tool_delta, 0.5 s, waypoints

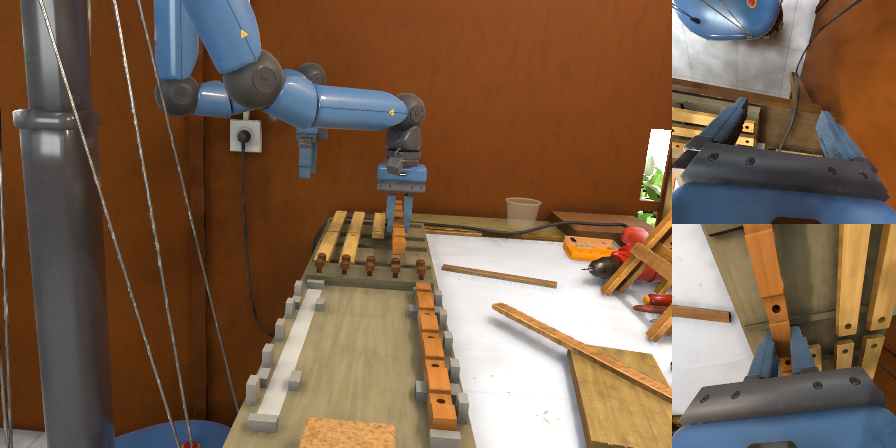R 137 271 1129, 0 100 0, -100 0 9, 21. L -62 212 1436, 0 100 -1, 9 1 100, 94. Base. Camera 349, 1 24 97, 100 -4 0

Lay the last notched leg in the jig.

R597526478500500500479 L500500500 B500500500
